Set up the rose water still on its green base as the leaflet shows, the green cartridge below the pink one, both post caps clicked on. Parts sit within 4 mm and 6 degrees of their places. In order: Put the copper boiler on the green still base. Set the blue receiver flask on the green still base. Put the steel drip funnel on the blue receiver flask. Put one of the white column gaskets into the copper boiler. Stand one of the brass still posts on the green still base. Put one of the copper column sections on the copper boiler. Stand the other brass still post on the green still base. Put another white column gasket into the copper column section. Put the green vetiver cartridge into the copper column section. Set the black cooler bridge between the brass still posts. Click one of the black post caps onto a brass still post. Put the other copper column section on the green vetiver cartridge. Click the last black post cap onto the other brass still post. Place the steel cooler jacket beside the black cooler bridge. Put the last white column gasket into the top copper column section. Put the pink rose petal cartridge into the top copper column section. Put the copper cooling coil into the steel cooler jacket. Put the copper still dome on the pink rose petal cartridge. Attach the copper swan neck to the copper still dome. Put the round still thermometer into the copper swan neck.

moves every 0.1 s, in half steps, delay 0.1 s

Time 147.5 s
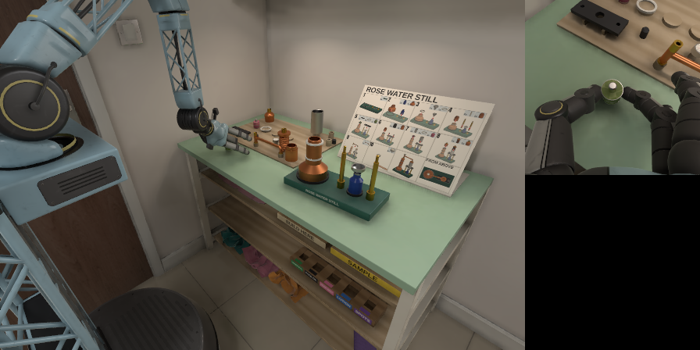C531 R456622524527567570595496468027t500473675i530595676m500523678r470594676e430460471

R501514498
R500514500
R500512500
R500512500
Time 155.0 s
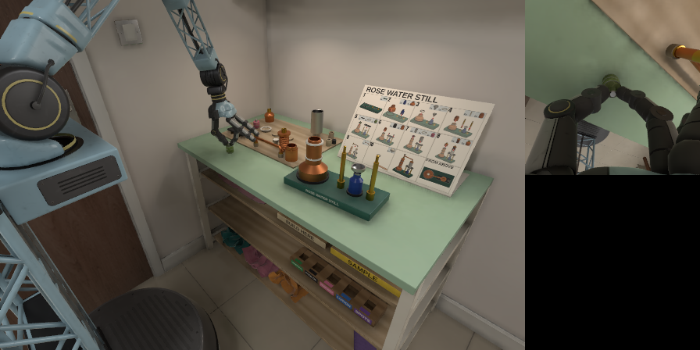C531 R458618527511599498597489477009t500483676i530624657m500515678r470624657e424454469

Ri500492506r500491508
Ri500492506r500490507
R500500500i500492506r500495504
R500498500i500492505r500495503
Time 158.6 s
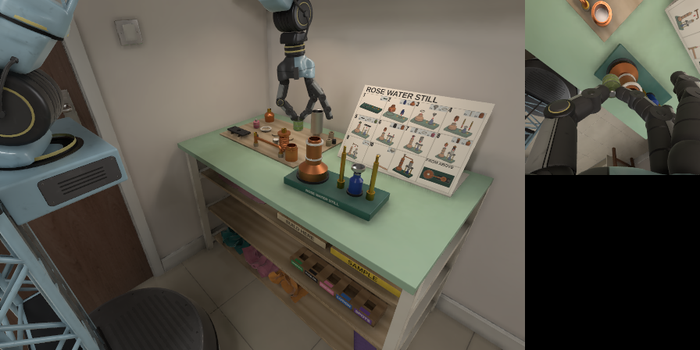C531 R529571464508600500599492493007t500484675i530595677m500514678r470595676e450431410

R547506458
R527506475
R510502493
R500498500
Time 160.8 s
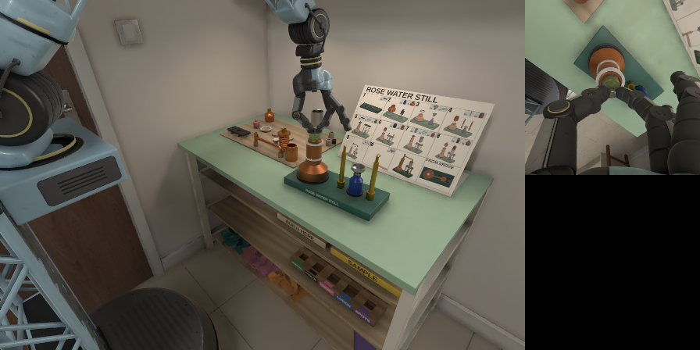C531 R539579455511599498599489494007t500484675i530595677m500514678r470595676e457436410

R498518499
R500514500
hold
R501504498
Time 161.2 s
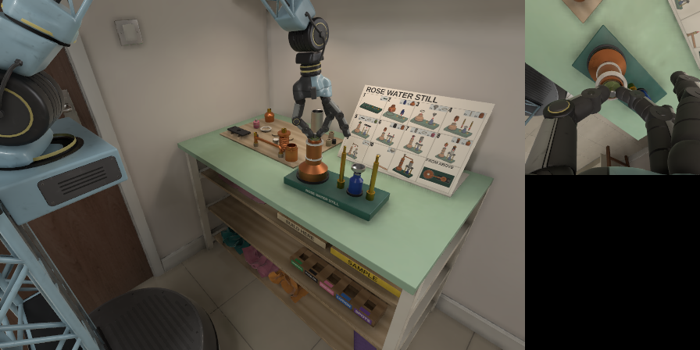C531 R540583455511599498599489494007t500484675i530595677m500514678r470595676e458438411

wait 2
R500502500t500503499m500495498
R500498500t500500501m500499500
Rt500499500m500501500
R500498500
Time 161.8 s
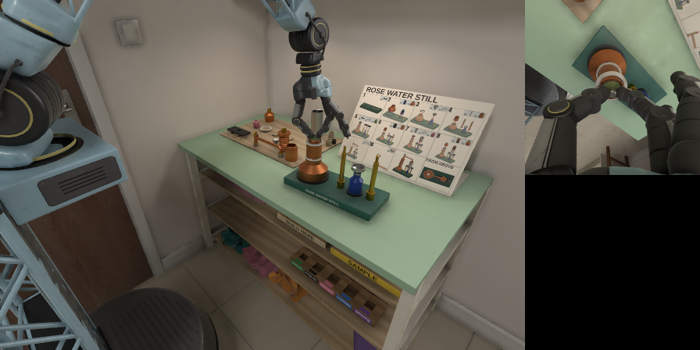C531 R540583455511599498599489494008t500484675i530595677m500515678r470595676e458438411

R500494500t500499499m500501499
R500490500t500498500m500501500
R500482500t500494500i500502499m500505500r500502499
R500476500t500492500i500516491m500508500r500515492
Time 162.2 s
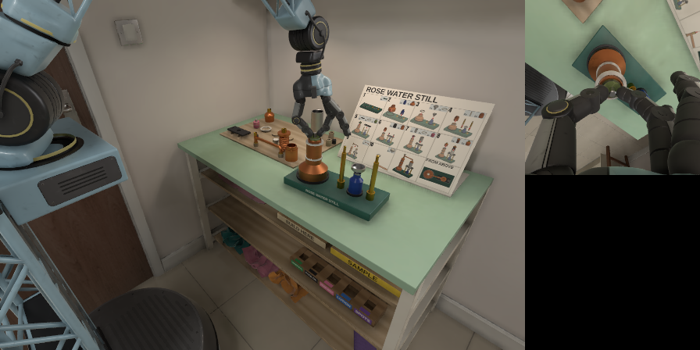C531 R540582455511599498599489494011t500482675i530595677m500516678r470595676e458437411

R500466500t500494501i500519489m500506500r500520489
R500460500i500519488m500504500r500520488
R500470500i500515489r500516489
R500488500499500502500i500512491r500511491
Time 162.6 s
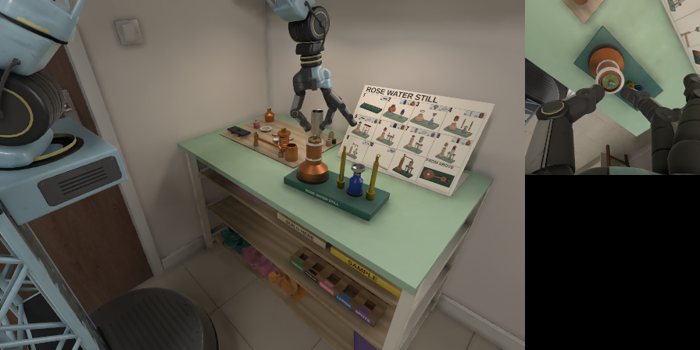C531 R540576455512599498599488494024t500475676i530612667m500523678r470613666e455435410

hold
Ri500505496
Rr500502498
R498500499
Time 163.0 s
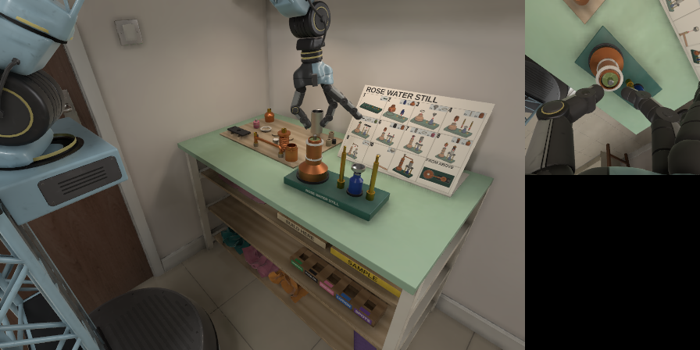C531 R540575455511599498599489494026t500475676i530624658m500524678r470623658e455434410

B501500500
R496500495 B502500500
R496500495 B503500500
R493500493 B505500500
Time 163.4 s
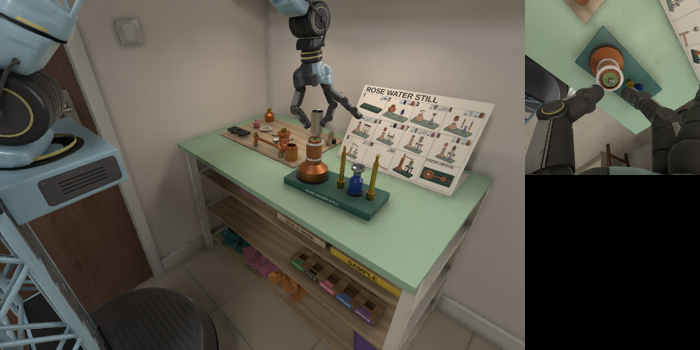C531 R540575455511599498599489494026t500475676i530625657m500524678r470624657e455434410

R491500491 B506500500
R490500490 B507500500
R489500487 B508500500
R488498486 B510500500
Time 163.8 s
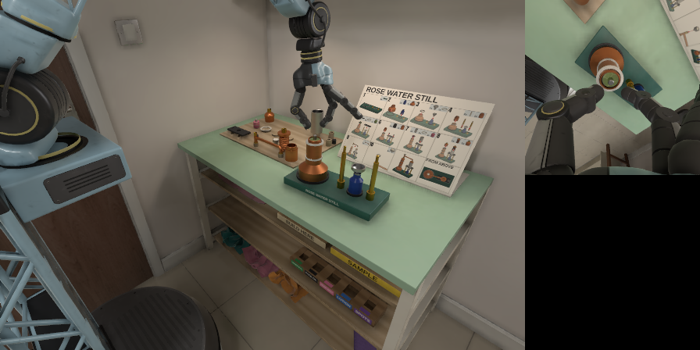C531 R539575455511599498599489494026t500475676i530625657m500524678r470625657e455433411

R486500485 B511500500
R484500484 B511500500
R483500483 B512500500
R483500483e490490486 B513500500
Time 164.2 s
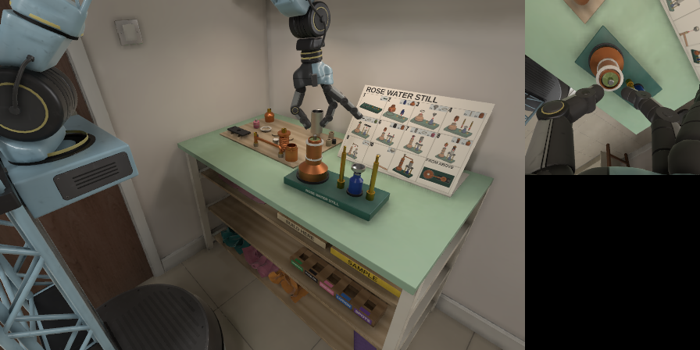C531 R539575455511599498599489494026t500475676i530625657m500524678r470625657e456431412

R481500482e490488483 B514500500
R479500478 B515500500
R477498477 B516500500
R479500478 B517500500
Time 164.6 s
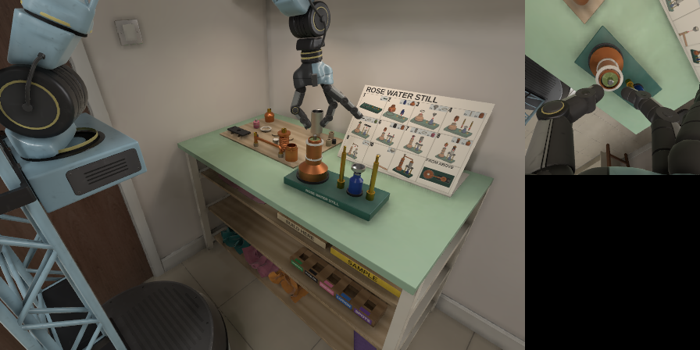C531 R540575455511599498599489494026t500475676i530625657m500524678r470625657e458429413

R479500478 B517500500
R477500474 B517500500
R476500475 B517500500
R477498474 B518500500
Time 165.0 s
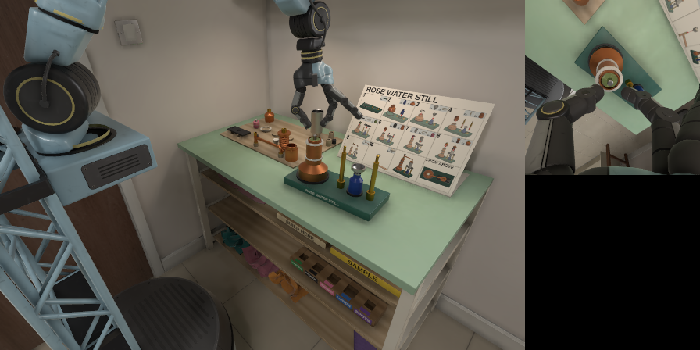C531 R540575456511599498599489494026t500475676i530625657m500524678r470625657e459426416

R476500475 B519500500
R474500474 B519500500
R474500474 B518500500
R475498473 B518500500
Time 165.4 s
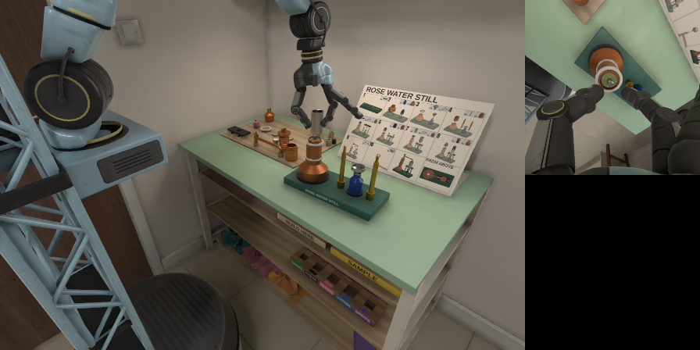C531 R540575456511599498599489494026t500475676i530625657m500524678r470625657e461424419

R475500473 B518500500
R477500474 B519500500
R476500475 B518500500
R477500477 B518500500
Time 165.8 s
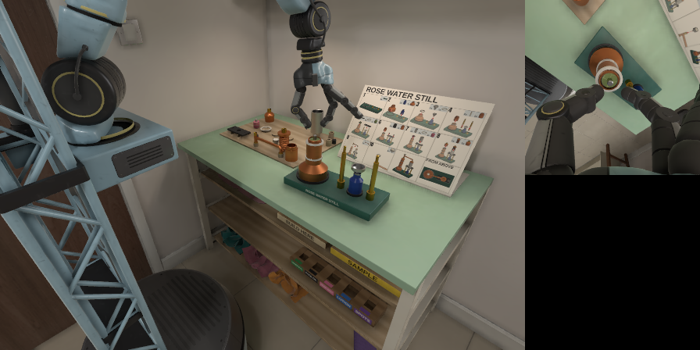C531 R540575456511599498599489494026t500475676i530625657m500524678r470625657e462421422

R477500477 B517500499
R477498477 B517500499
R477500477 B516500500
R479500478 B515500500
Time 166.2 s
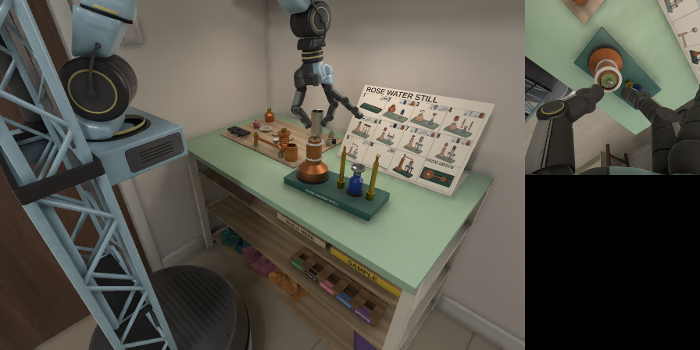C531 R540575456511599498599489494026t500475676i530625657m500524678r470625657e463419425

R481500479 B515500500
R482498480 B514500500
R481500482 B513500500
R483500483 B512500500
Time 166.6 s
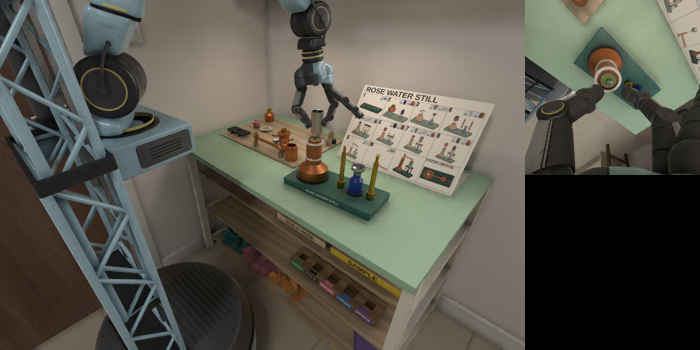C531 R541575456511599498599489494026t500475676i530625657m500524678r470625657e464418428

R486500482 B512500500
R488500486 B510500500
R489500487 B509500500
R489498487 B508500500
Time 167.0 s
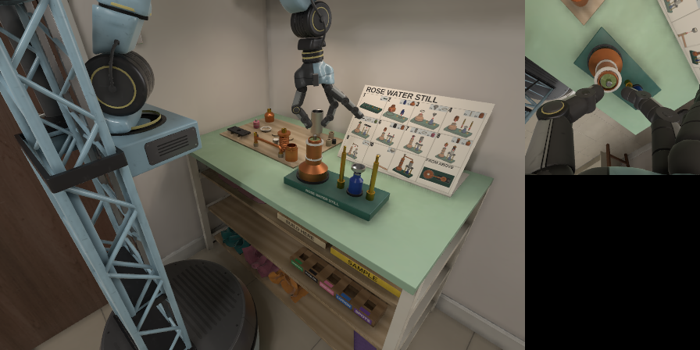C531 R541575456511599498599489494026t500475676i530625657m500524678r470625657e465416430

R490500490 B507500500
R492502494 B506500500
R493500493 B504500500
B503500500
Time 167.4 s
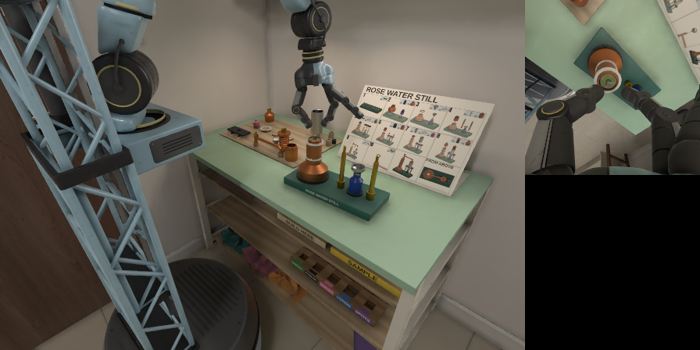C531 R541575456511599498599489494026t500475676i530625657m500524678r470625657e466416431

R497498498
R498498499
hold
hold
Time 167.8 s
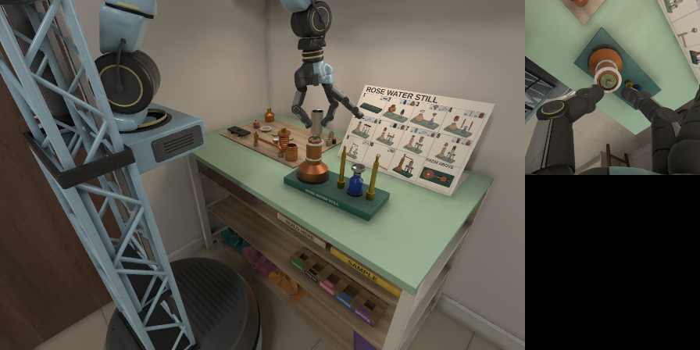C531 R541575456511599498599489494026t500475676i530625657m500524678r470625657e466415431

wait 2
Rt500495502i500498502m500504502r500498502
Rt500478506i500490508m500521505r500490508
Rt500459506i500477516m500542505r500478516
Rt500444500i500475516m500552501r500472517
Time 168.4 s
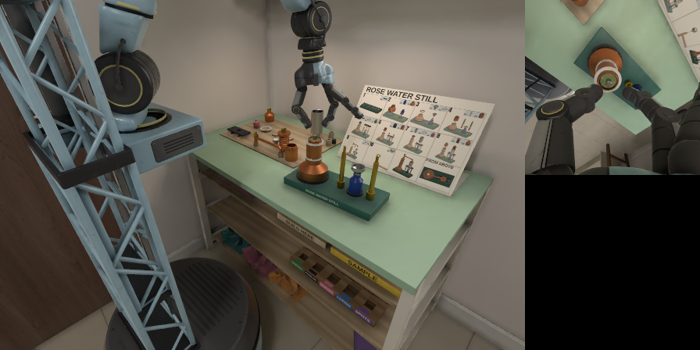C531 R541575456511599498599489494036t500470678i530622659m500529680r470622659e466416431

Rt500452496i500476513m500543496r500475514
Rt500468494i500485507m500528494
Rt500484495m500515495
Rt500490496
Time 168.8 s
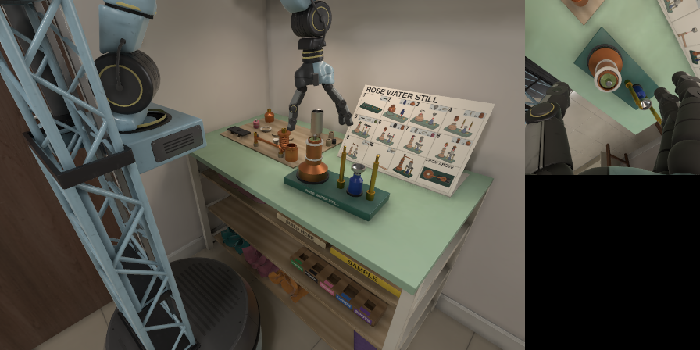C531 R541575456511599498599489494144t500415679i530594677m500582681r470593677e466416431

Rt500496498i500498501m500502499
R491504513t500501499i500495501m500497500r500495500
R477508535500498500500t500506499i500492500m500493500r500492500
R461514561500494500500t500509500i500490500m500490500r500490500
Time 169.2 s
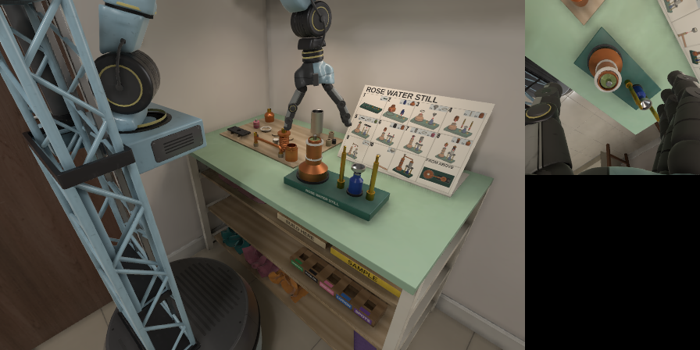C531 R540575457511599498599489494152t500409676i530590678m500588678r470590678e466416432

R450520577500488500500t500510500i500490500m500489500r500490500
R443524587500482503500t500510500i500490500m500489500r500490500
R441524593500480503500t500508500i500489500m500489500r500489500
R439526596500480503500t500507500i500489500m500489500r500489500
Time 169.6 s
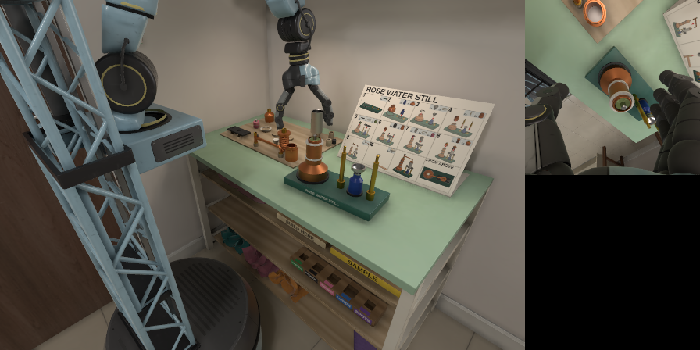C531 R531578471511599498599489501131t500420676i530577678m500575678r470576679e465416438

R436528597500478503500t500506500i500489500m500489500r500489500
R436528597500478503500t500507500i500489500m500489500r500489500
R439528596502478504500t500507499i500489500m500489500r500489500
R439528596502478504500t500508499i500489500m500489500r500489500e512518548
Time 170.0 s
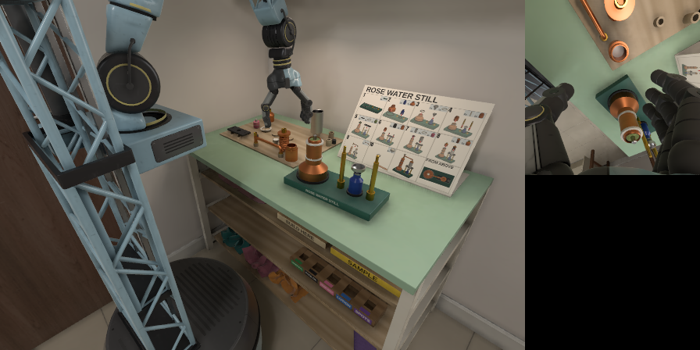C531 R518584491509600499598491516110t500428677i530563678m500562678r470563678e466418448

R439530596500478503500t500509499i500489500m500489500r500489500e512520553
R439532596502478501500t500510500i500488500m500488500r500489500
R439532596502478501500t500510500i500489500m500495500r500490500
R440532595500480503500t500511500i500495500m500495500r500495500
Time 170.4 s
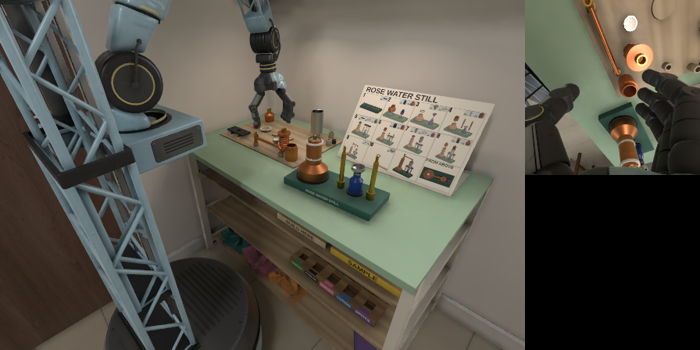C531 R506590510507600501595493531088t500437676i530550678m500549678r470550678e468422460

R440532595500480503500t500510500i500496500m500497500r500496500
R439536596500478503500t500510500
R439536596500478503500t500501500m500499500
R440538595500478503500t500503499i500497499m500497499r500497499
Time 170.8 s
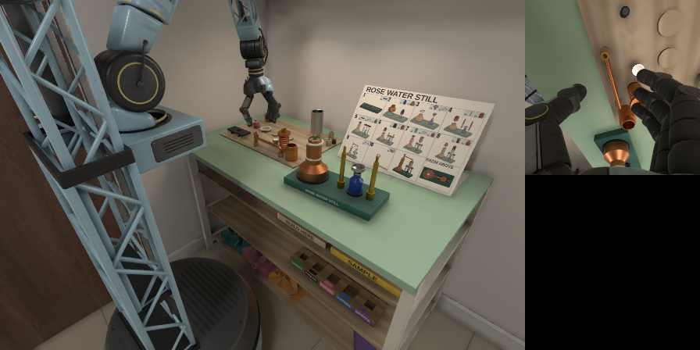C531 R494597530505600501589495545072t500449676i530544678m500544678r470544678e468429474

R441538593500478503500t500501500i500499500m500499500r500499500e502542566
R441538593502478501500t500505500e501544564
R440538595502480501500t500502500m500499500r500499500e497546566
R441536590500482503500t500506500i500498500m500497500r500497500e492546566
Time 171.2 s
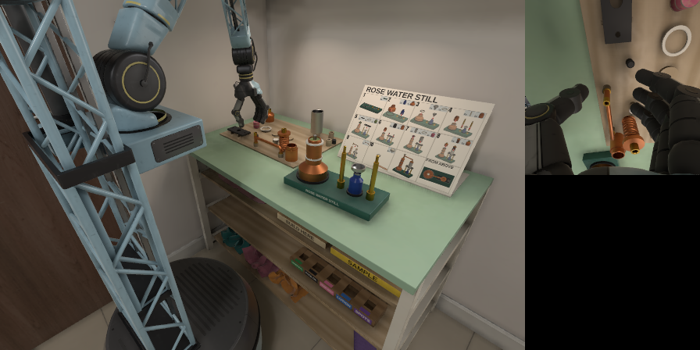C531 R481605549504600501581496558068t500451676i530542678m500543678r470543678e468437488

R445534584500484503500t500502500i500501500m500501500r500501500e489546561
R454530571502488501500t500502500i500501500m500501500r500501500e487540552
R463526559
R475516539
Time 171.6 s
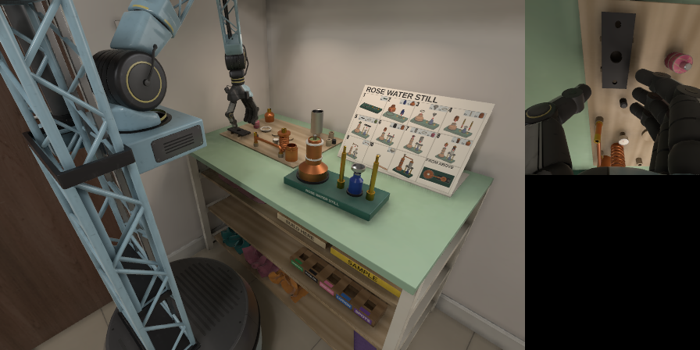C531 R470612566502600501574498567064t500454676i530542678m500542678r470542678e466447501

hold
hold
hold
hold
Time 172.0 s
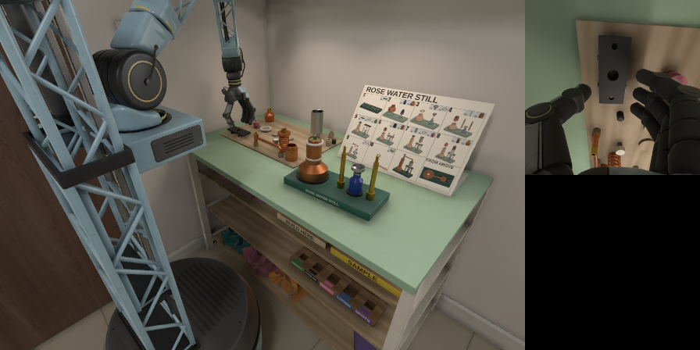C531 R467614571502600501574497567065t500455676i530543678m500543678r470543678e464449505

R503526502
R507550505
R505558503
R503542502
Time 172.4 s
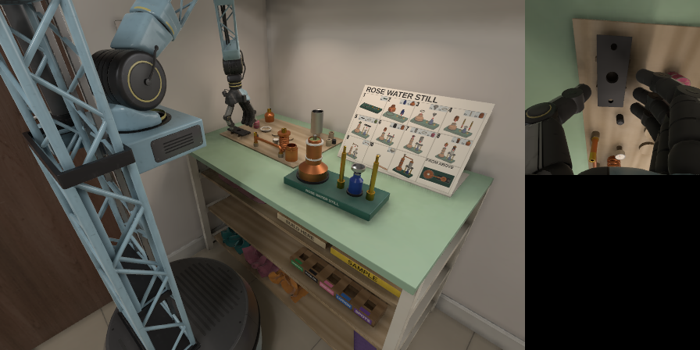C531 R468619572502600502574497567065t500455676i530543678m500543678r470543678e465453507

R498520499
hold
hold
hold
